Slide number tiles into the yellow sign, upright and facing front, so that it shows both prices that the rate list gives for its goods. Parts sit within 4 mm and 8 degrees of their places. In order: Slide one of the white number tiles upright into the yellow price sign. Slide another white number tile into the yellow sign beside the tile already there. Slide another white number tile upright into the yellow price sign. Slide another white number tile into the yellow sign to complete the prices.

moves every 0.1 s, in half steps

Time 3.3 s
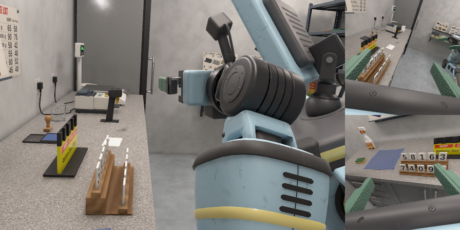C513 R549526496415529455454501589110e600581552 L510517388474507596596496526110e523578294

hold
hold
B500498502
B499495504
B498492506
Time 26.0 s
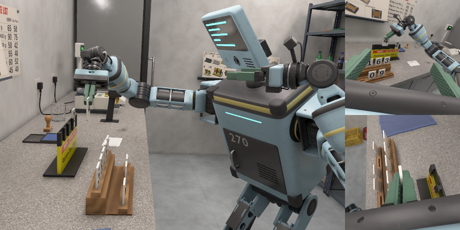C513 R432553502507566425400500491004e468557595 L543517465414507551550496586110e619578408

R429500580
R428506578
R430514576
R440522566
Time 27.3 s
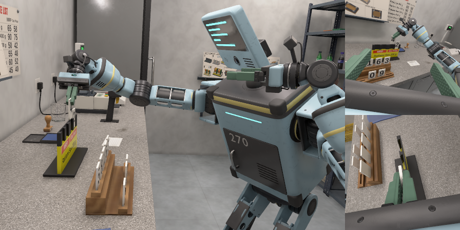C513 R410560528507566426400500491004e468556600 L543517465414507551550496586110e619578408

R500508500
R500508500
R500508500
R500510500
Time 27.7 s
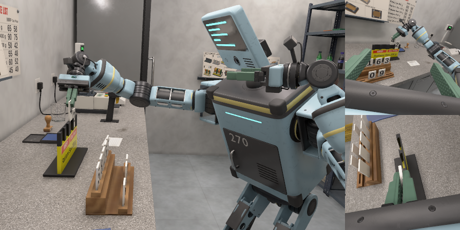C513 R410561528507566425400500491004e468557601 L543517465414507551550496586110e619578408

R500512500
R500512500
R500512498
R500510498
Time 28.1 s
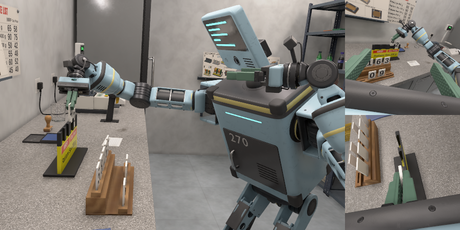C513 R410564528507566426400500491004e468558601 L543517465414507551550496586110e619578408

R500510500
R500510500
R500510500
R500510498
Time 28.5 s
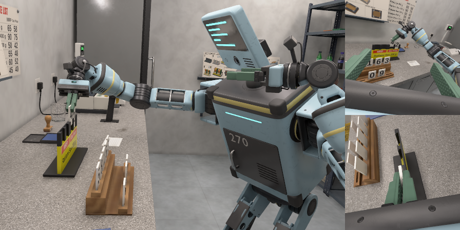C513 R410566528507566426400500491004e468560602 L543517465414507551550496586110e619578408

R500510498
R500510498
R500512500
R500512500
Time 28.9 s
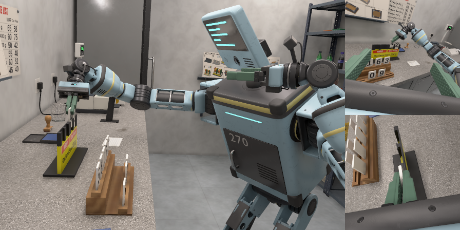C513 R410569528507566426400500491004e469561603 L543517465414507551550496586110e619578408

R500512498
R500510498
R500510498
R500510498
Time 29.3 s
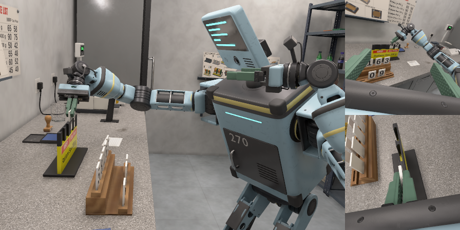C513 R410571528507566426400500491004e469562603 L543517465414507551550496586110e619578408

R500510498
R500512498
R502510498500498500516
hold
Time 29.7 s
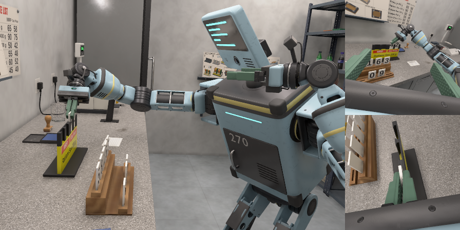C513 R410572528507566425400500491004e469563604 L543517465414507551550496586110e619578408

R500504498500500500500
hold
hold
hold
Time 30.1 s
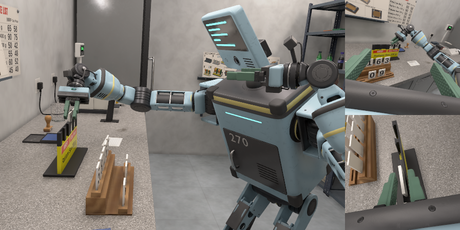C513 R410573528507566425400500491020e469564604 L543517465414507551550496586110e619578408

R500500500
hold
hold
hold
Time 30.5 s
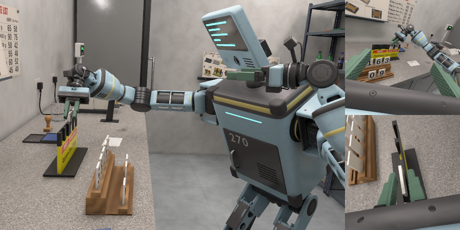C513 R410573528507566425400500491020e469564604 L543517465414507551550496586110e619578408

hold
hold
hold
R500486500500500500520
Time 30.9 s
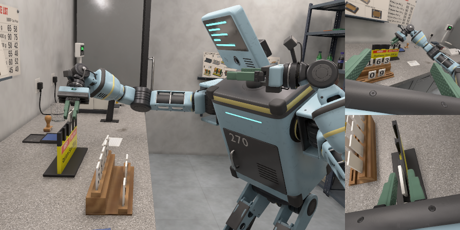C513 R410573528507566425400500491020e469564604 L543517465414507551550496586110e619578408

R502470500
R508454496
R516448487
R537458467
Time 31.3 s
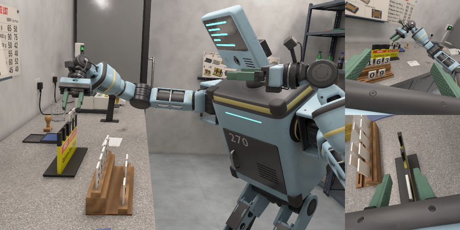C513 R412563526507566425400500491040e468559602 L543517465414507551550496586110e619578408

R558476448
R574494434
R580504429e500512504
R584514427
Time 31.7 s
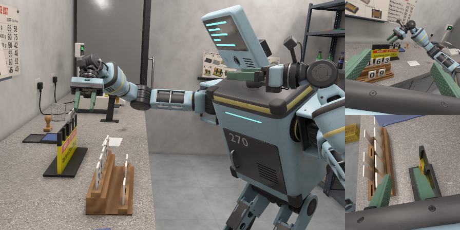C513 R428562511506566425400499491040e469561603 L543517465414507551550496586110e619578408

R582522427
R582526427
R580528429
R580528429
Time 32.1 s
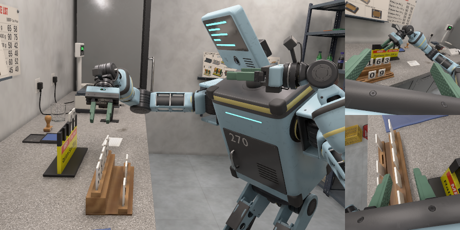C513 R445567495506566425400499491040e469565600 L543517465414507551550496586110e619578408

R580532429
R578534430
R576536432
R566534442
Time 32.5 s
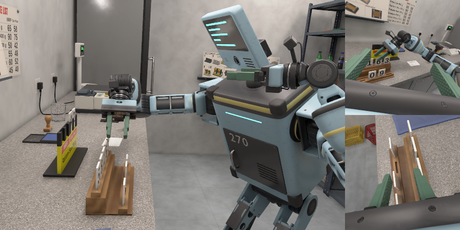C513 R462575480506566425400499491040e468569592 L543517465414507551550496586110e619578408

R555532452
R537522467
R523514479
hold
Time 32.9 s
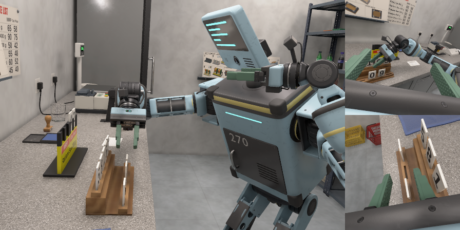C513 R469579474506566425400499491040e469571586 L543517465414507551550496586110e619578408

R502502498
R500500500
hold
R500502500
R500514500
R498530500500500498492
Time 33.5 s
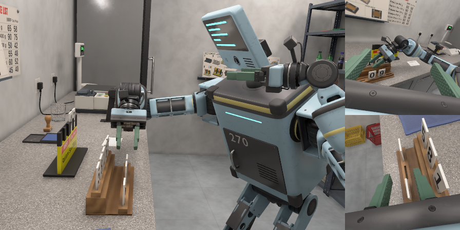C513 R469580473506566425400499491040e469572586 L543517465414507551550496586110e619578408

R498550500
R500562500500502500482e504524514
R500560500
R500550502500500500500
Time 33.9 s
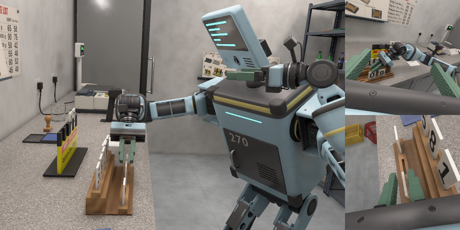C513 R469590473506566425400500491020e470577588 L543517465414507551550496586110e619578408

R500536502
R500520500
hold
hold
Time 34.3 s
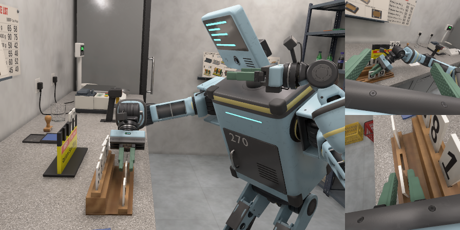C513 R469597474506566425400500491020e471580589 L543517465414507551550496586110e619578408

R500498500500500500480
hold
hold
hold
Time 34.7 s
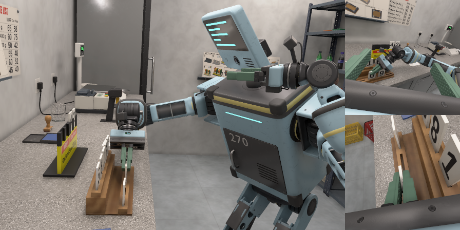C513 R469597474506566425400500491005e471580589 L543517465414507551550496586110e619578408

R500498500
R500488500
R498472500
R496446504
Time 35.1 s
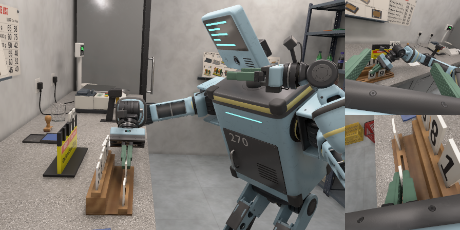C513 R469595474506566425400500491004e470578589 L543517465414507551550496586110e619578408

R490424510
R477412525
R461412537
R449416548
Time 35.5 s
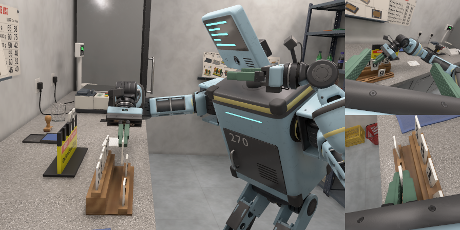C513 R464577478506566425400500491004e469570590 L543517465414507551550496586110e619578408

R440424552
R434432552
R430438552
R424444554
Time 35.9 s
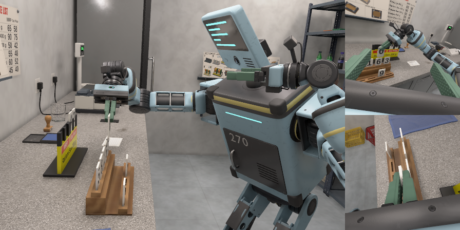C513 R450561490507566425400500491004e468563594 L543517465414507551550496586110e619578408

R418452555
R414464551
R408472549
R403486543500500502500
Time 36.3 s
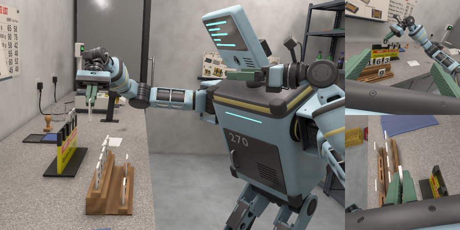C513 R432553502507566425400501491004e468557594 L543517465414507551550496586110e619578408

R403500537
R417520527
R434534516
R460534507
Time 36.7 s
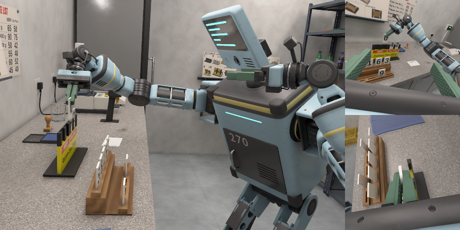C513 R416555508507566425400500490004e468553588 L543517465414507550550496586110e619578408

R480524505
R492514502
hold
hold
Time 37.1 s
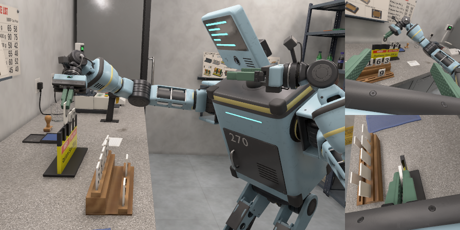C513 R412559509507566425400500491004e468554587 L543517465414507551550496586110e619578408

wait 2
R500502500
R500504500
R500508500
R500510500
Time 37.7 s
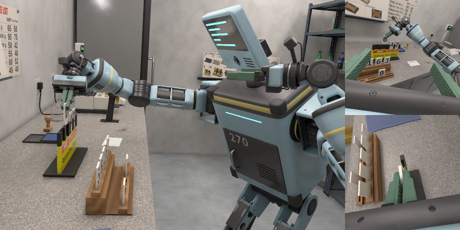C513 R412560509507566425400500491004e468554587 L543517465414507551550496586110e619578408

R500510500
R500510500
R500510500
R500510500
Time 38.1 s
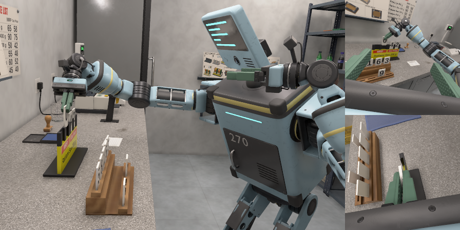C513 R412562509507566425400500491004e468556588 L543517465414507551550496586110e619578408

R500512500
R500510500
R500510500
R500510500
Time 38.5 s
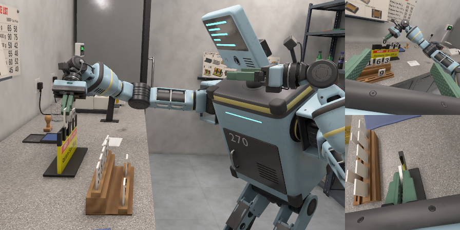C513 R412565509507566425400500491004e468557589 L543517465414507551550496586110e619578408

R500512500
R500510500
R500510500
R500510500
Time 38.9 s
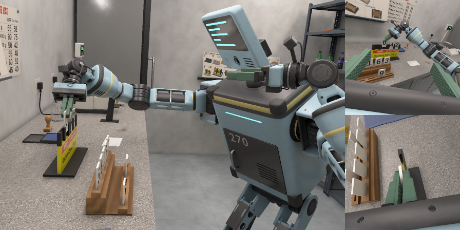C513 R412567509507566425400500491004e468559590 L543517465414507551550496586110e619578408

R500510500
R500510500
R500510500
R500512500
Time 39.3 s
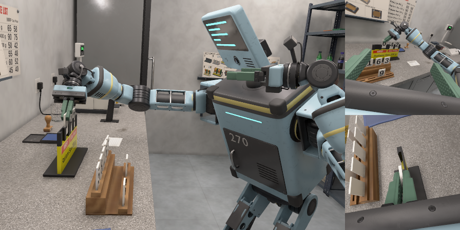C513 R412569509507566425400500491004e468560590 L543517465414507551550496586110e619578408

R500512500
R500510500
R500510500
R500508500500500500516
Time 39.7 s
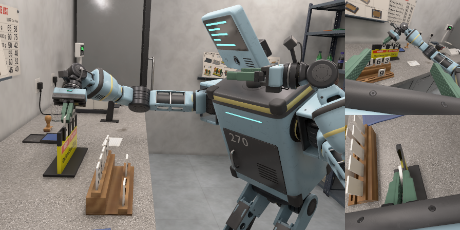C513 R412572509507566425400500491004e468562591 L543517465414507551550496586110e619578408

hold
hold
hold
hold
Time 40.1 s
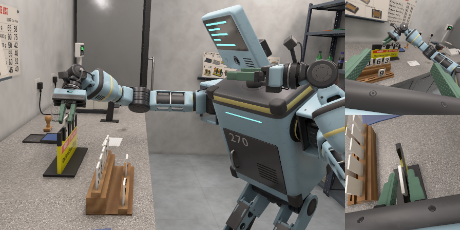C513 R412572509507566425400500491020e468562591 L543517465414507551550496586110e619578408

hold
hold
hold
hold
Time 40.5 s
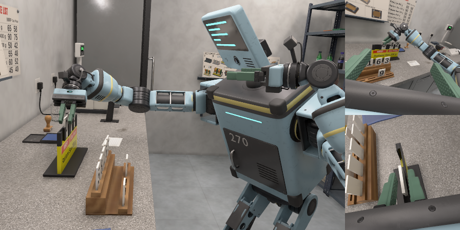C513 R412572509507566425400500491020e468562591 L543517465414507551550496586110e619578408

hold
R500488498500500500520
R502472496
R510454488
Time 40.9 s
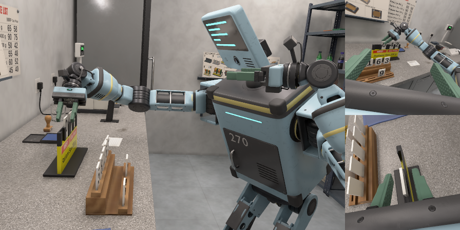C513 R412571509507566425400500491036e468560590 L543517465414507551550496586110e619578408

R519446473
R534452447
R548468424
R553486414
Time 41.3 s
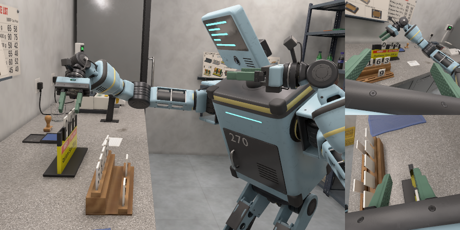C513 R417561501507566425400500491040e468556584 L543517465414507551550496586110e619578408

R557500410
R559510408
R557516410
R557520410
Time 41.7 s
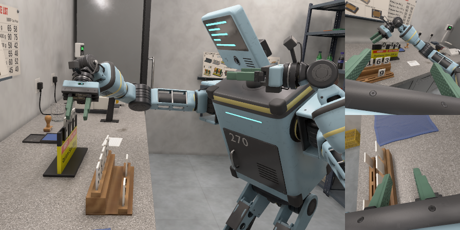C513 R429561481507566425400500491040e469557575 L543517465414507551550496586110e619578408

R557522410
R555526412
R555528414
R555532414
